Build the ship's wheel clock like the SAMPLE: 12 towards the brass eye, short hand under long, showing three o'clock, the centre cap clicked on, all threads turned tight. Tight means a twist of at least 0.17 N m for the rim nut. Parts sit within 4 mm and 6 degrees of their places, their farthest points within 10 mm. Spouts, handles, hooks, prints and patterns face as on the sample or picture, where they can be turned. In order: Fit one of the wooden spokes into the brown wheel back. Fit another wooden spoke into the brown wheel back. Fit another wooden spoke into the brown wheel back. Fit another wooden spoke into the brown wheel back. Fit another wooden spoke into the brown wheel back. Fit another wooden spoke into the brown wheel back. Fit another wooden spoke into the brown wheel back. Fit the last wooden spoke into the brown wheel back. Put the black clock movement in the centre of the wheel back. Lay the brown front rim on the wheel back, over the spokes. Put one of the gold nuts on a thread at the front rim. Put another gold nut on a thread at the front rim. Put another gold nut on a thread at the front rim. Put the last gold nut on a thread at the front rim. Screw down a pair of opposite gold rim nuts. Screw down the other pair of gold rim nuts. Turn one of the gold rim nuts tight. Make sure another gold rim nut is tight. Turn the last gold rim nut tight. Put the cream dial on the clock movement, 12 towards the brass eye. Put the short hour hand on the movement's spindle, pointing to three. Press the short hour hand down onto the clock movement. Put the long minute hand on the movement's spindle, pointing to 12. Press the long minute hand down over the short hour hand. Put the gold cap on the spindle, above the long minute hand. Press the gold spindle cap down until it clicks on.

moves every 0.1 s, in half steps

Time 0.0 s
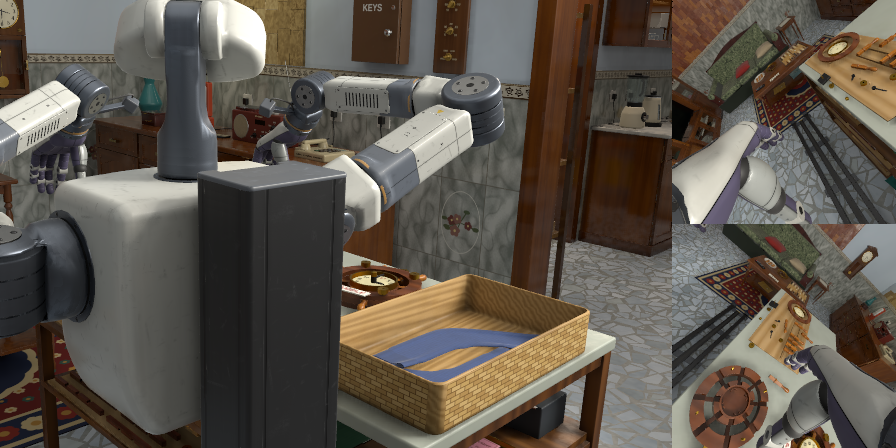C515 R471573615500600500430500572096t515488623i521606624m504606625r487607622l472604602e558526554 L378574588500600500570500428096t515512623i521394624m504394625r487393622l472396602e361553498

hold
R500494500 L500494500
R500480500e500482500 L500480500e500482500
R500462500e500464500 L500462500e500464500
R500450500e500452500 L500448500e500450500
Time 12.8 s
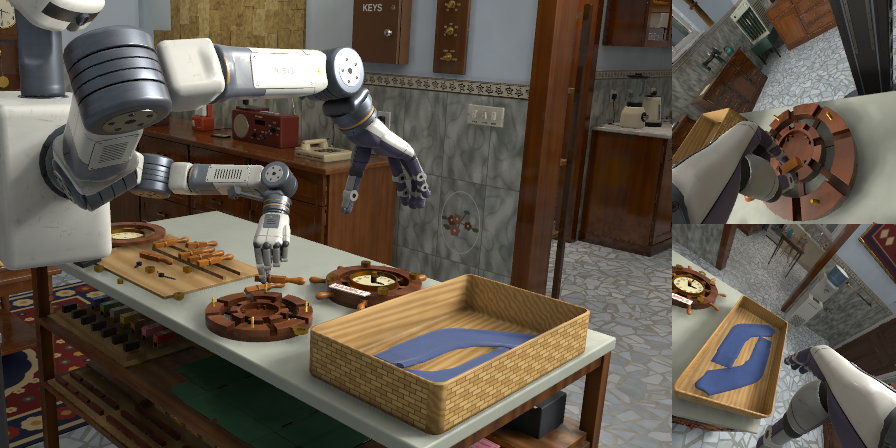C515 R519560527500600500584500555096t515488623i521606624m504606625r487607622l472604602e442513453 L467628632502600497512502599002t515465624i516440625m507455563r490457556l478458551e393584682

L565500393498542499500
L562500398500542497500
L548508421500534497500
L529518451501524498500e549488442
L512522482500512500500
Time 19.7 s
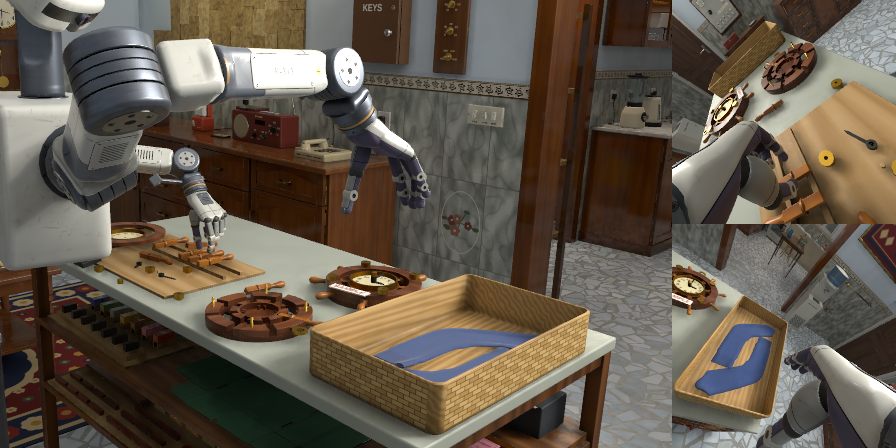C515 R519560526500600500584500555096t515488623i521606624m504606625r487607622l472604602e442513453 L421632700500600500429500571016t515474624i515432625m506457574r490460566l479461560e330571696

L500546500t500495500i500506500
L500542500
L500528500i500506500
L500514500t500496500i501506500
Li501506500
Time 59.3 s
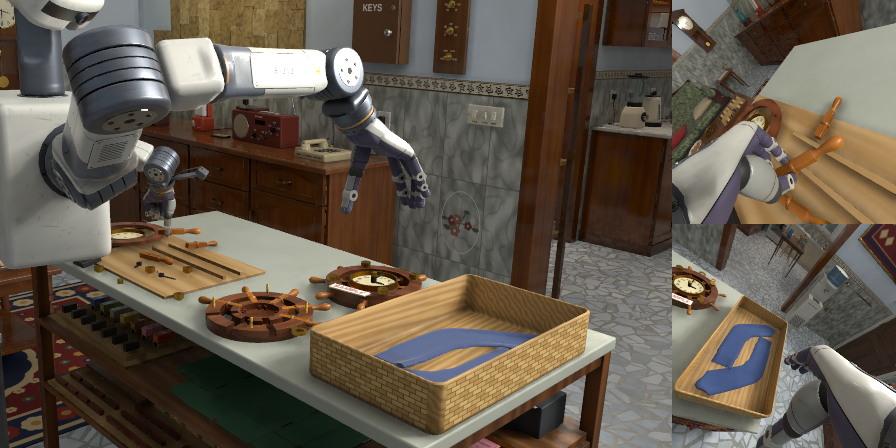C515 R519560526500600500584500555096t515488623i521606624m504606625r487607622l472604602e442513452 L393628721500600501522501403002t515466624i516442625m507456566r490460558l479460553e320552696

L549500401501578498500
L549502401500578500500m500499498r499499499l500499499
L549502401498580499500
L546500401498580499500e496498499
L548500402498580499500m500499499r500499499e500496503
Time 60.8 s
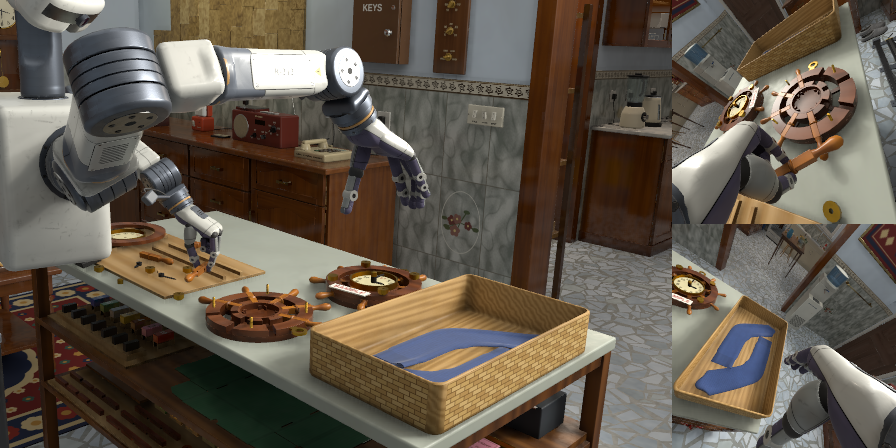C515 R519560527500600500584500555096t515488623i521606624m504606625r487607622l472604602e442514453 L430628647501600498404502526003t515466624i516442625m507455563r490458556l478459551e344548701

L551500402497580500500e626474494
L551500402498578499500e631474485
L550500406498576499500e625488475
L548500408498574499500e618506469
L546502408499574502500
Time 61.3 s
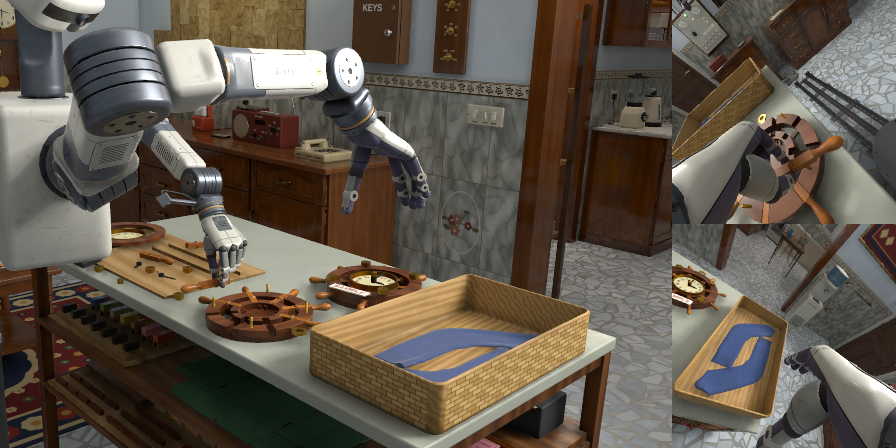C515 R519560526500600500584500555096t515488623i521606624m504606625r487607622l472604602e442513453 L443628623499600497440502580003t515466624i516442625m507455563r490458556l478459551e375544697

L537506419497566500500
L523516446497550500500
L510520478498528499500
L502514494498512499500
hold
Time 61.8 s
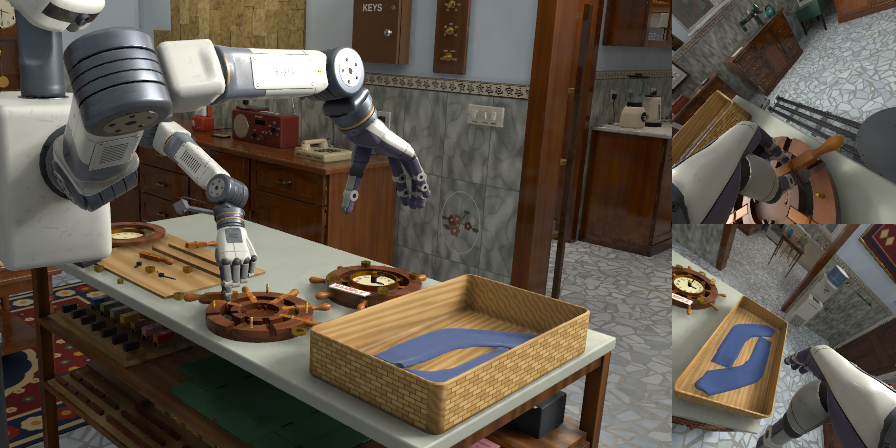C515 R519560527500600500584500555096t515488623i521606624m504606625r487607622l472604602e442513452 L448631613498600496468503595003t515466624i516442625m507455563r490458556l478459551e389553692

L499500502
hold
Lt502488497r500499499l500500499
L500502500504500501500
L499506502510500503500
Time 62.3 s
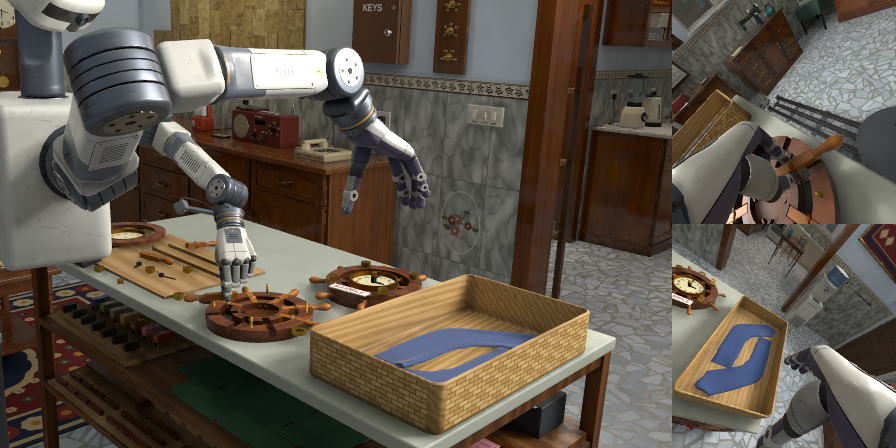C515 R519560527500600500584500555096t515488623i521606624m504606625r487607622l472604602e442513452 L448632614498600498467501595003t516466624i516442625m507455563r490457556l478458551e389553692

L500512500519498505500
L500518497527498509500e548458469
Re500498500 L501520496531498509500e560452458
L501522496530496511500e556458456
Re500494500 L501518498522496508500e544472464
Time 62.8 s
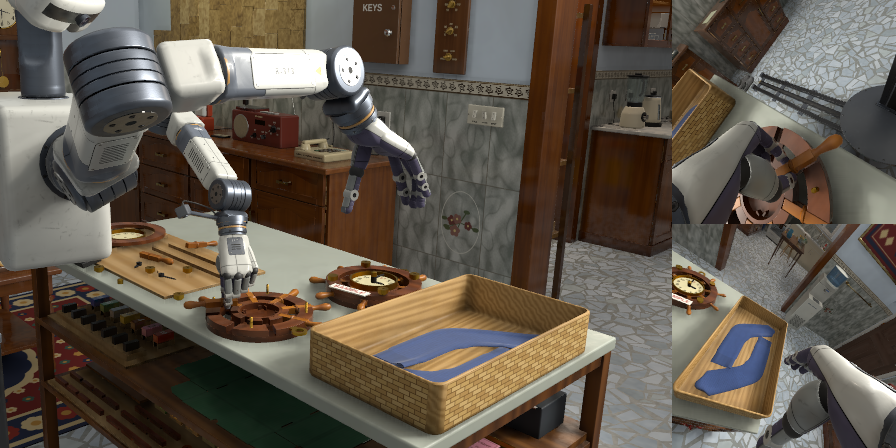C515 R519561526500600500584500555096t515488623i521606624m504606625r487607622l472604602e442513453 L447636614490598520466478591003t516466624i516442625m507455563r490457556l478459551e401544684

L500520500515498504500
L503514500
L500518497
L501512496
L502506494497500500500
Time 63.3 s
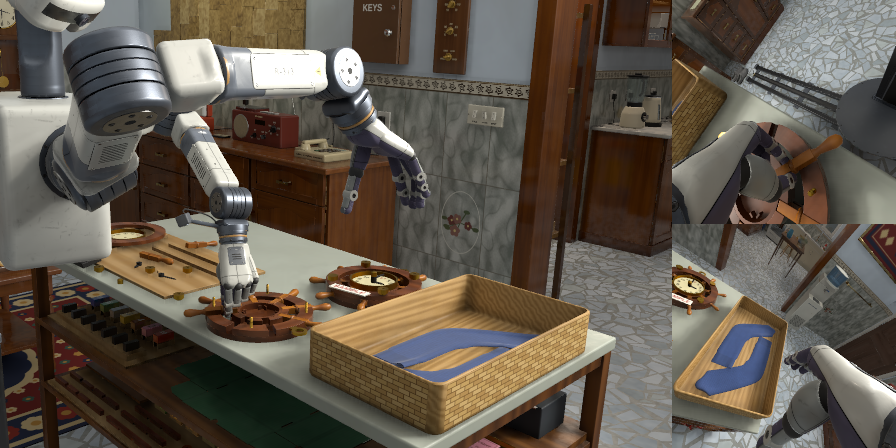C515 R519560527500600500584500555096t515488623i521606624m504606625r487607622l472604602e442513453 L448640614488596524466474590003t516466624i516442625m507455563r490457556l478459551e405544681

L500502497485500496500
L497502503472500490500
L495504509463500488500
L497508510463500488500
L498514509473500491500
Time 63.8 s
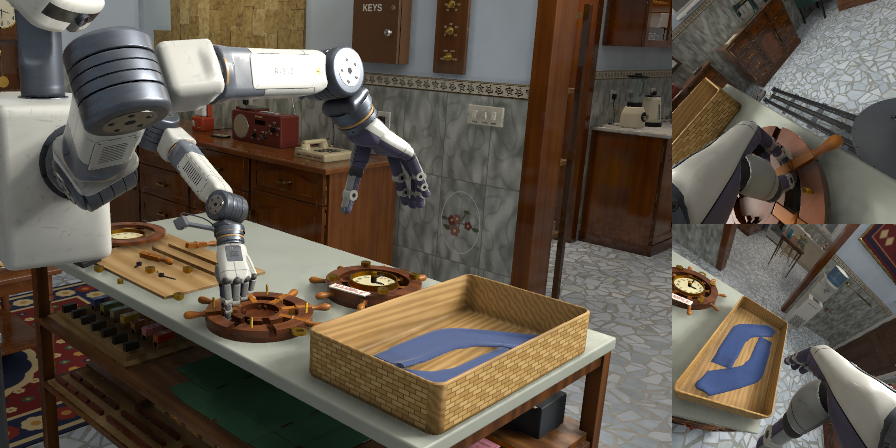C515 R519560527500600500583500555096t515488623i521606624m504606625r487607622l472604602e442513452 L448641614497600499465499594003t516465624i516441625m507455563r490457556l478459551e394555689

L499516504487500494500
L499512502496500499500
L500506500
hold
hold
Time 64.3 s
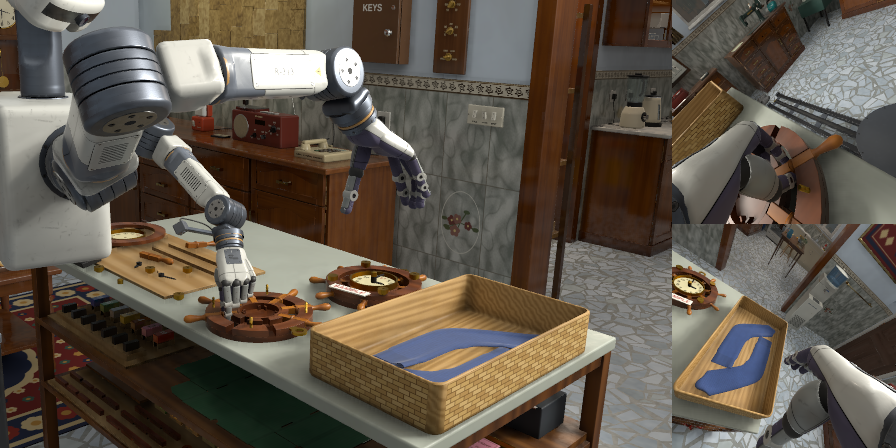C515 R519560526500600500584500555096t515488623i521606624m504606625r487607622l472604602e442513452 L447643614498600496465503594003t516465624i516441625m507455563r490457556l478459551e390560691

Lt501494498i501506498
Lt500499500i500501500
L500500500t500502500i500498500
Lt500504500i499496500
Lt500507500i499493500m500500502r500501502l500501501
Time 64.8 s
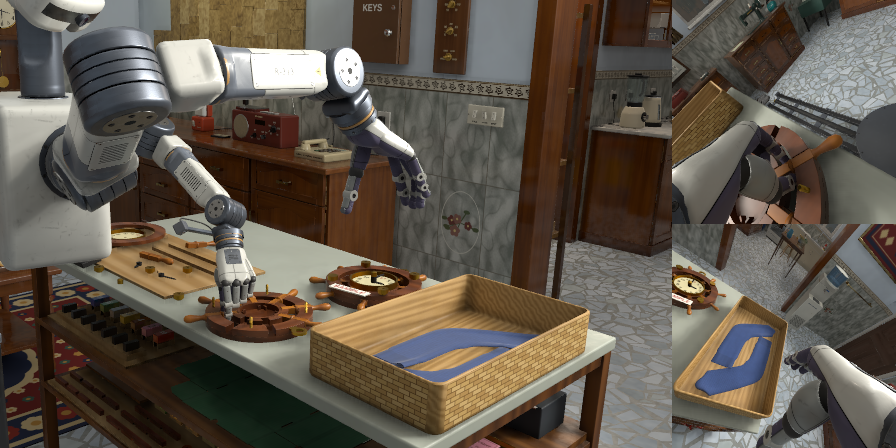C515 R519560527500600500584500555096t515488623i521606624m504606625r487607622l472604602e442513452 L447643614497600496465503594008t515468625i516438626m507455563r490457556l478459551e390560691

Lm500502504r500501504l500501503
Lt500503500i500497500m500502508r500502507l501502506
Lm500501504
L500494500m500500502r500500502l501500502e503488500
L500478500m499500502r500500502l500500502
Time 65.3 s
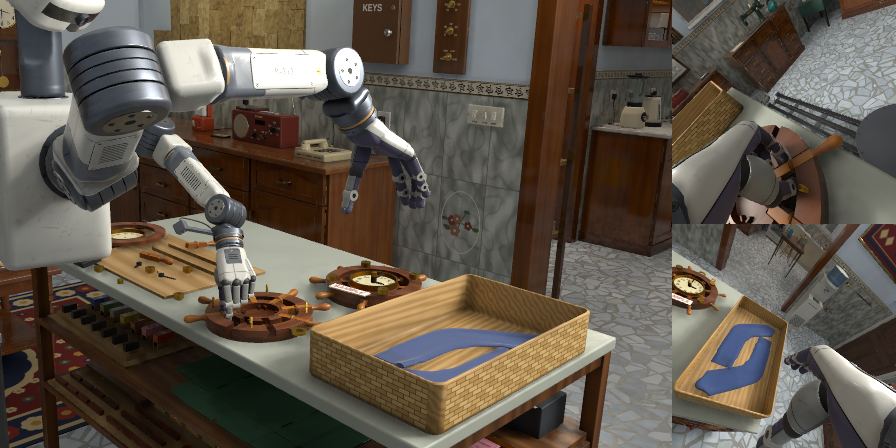C515 R519560527500600500584500555096t515488623i521606624m504606625r487607622l472604602e442513452 L447642614497600496465503594013t515473625i515433626m507457569r490459562l479460556e390559691

L497456507500504500500t500502500i500498500r500500502
L484434526500510500500m500500502l500501502
L466430552500518500500m500500502r500500502l500500502
L448448581501522498500m500500502l501500502e416482537
L435476599502524501500m500500502e408494534
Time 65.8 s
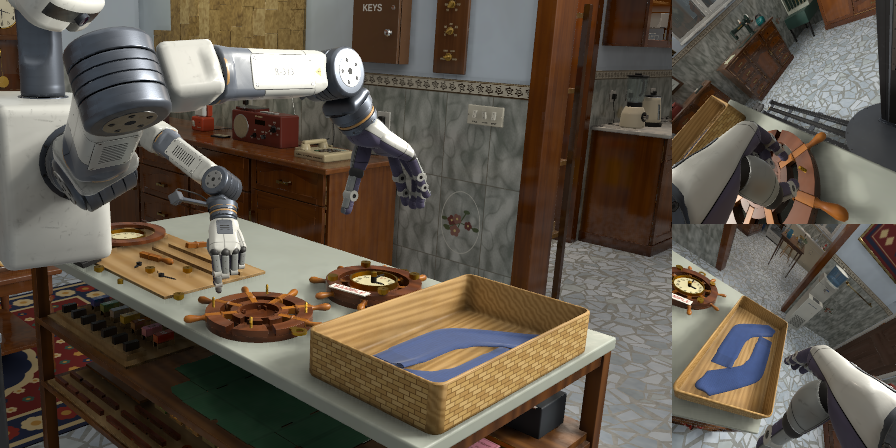C515 R519560526500600500584500555096t515488623i521606624m504606625r487607622l472604602e442513452 L440629626498600497477502597016t515474625i515431626m506457573r490459566l479461560e379554696

L429492610502526501500e405500529
L431500608502526501500e407502523
L429502610502526501500e412500517
L431502608502526501500e416498512
L429500610502526501500e423496507
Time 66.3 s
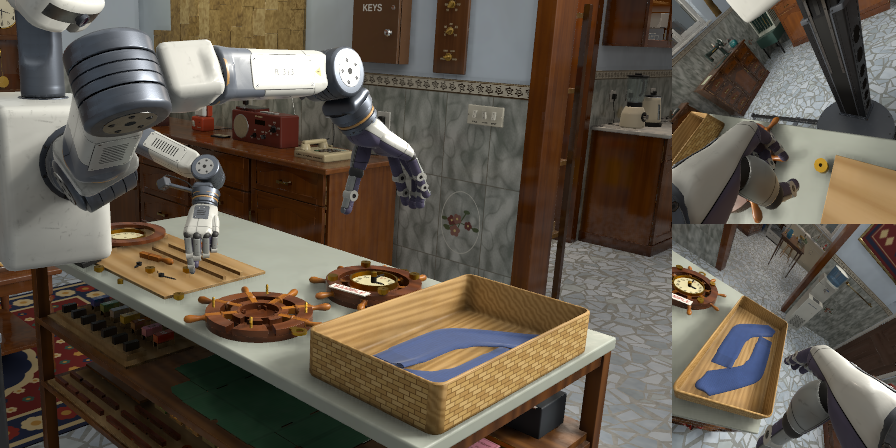C515 R519560526500600500584500555096t515488623i521606624m504606625r487607622l472604602e442513452 L422628652498600498499502600016t515475624i515431626m506457574r490459566l479461560e356553701

L429502610502526501500e431494503
L428502612502526501500
L428502612502526501500
L428502612502526501500
L428502612502526501500e457492496
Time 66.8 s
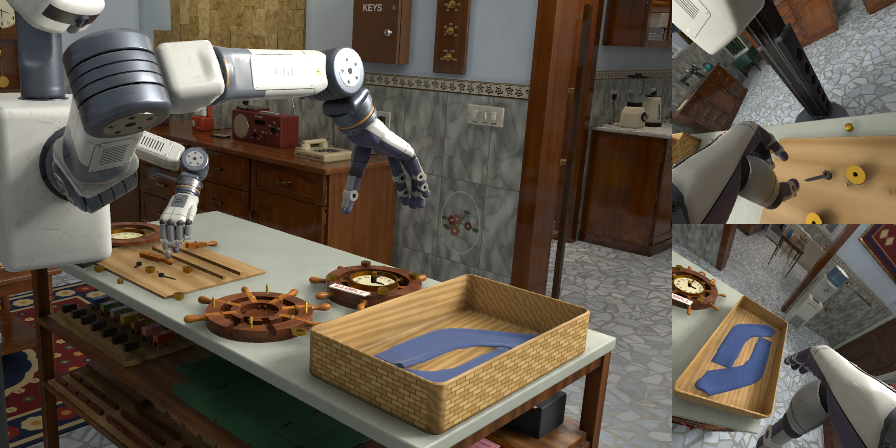C515 R519560526500600500584500555096t515488623i521606624m504606625r487607622l472604602e442514453 L403628679498600499521501598016t515475624i515431626m506457574r490459566l479461560e339553701

L429502610503526503500
L430502613503526503500
L430502613502526501500
L431502608502524501500
L433504605502524501500
